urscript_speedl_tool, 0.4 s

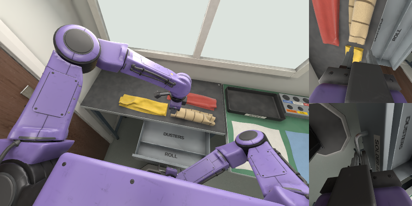R 78 767 47, 8 94 34, 21 -35 91, 10. L 100 581 333, 1 100 10, -22 10 -97, 40. Base. Head 12 58. Camera 1477, 0 85 53, 100 0 0

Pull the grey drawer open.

speedl(in_tool([0.000, -0.023, -0.006, 0.06, 0.01, 0.03]), a=5) # right
rq_move(237) # right
speedl(in_tool([0.000, 0.000, 0.000, 0.00, 0.00, 0.00]), a=5) # left
rq_move(145) # left
set_base([0.000, 0.000, 0.000])
set_head([0.00, 0.00])
